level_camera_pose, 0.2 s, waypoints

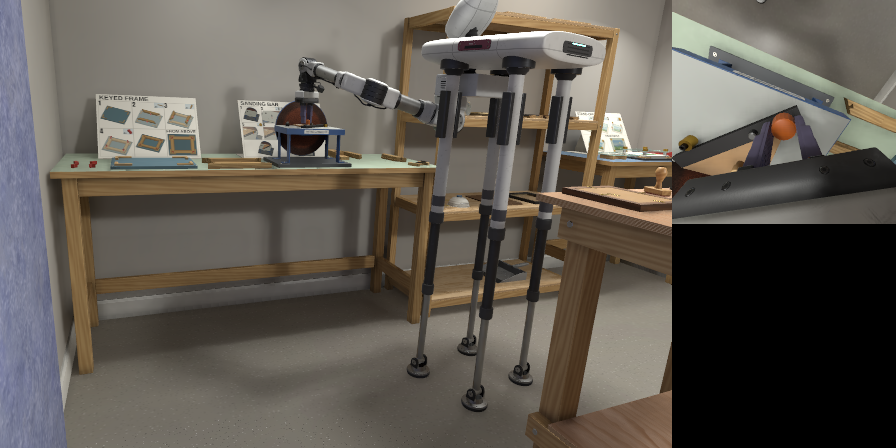R -124 94 2150, 0 100 0, -54 0 -84, 31. Base. Camera 1111, 1 25 97, 100 -5 0
R469523788500600500446500416031 B500500500

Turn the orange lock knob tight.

R469523787500600501447501415039
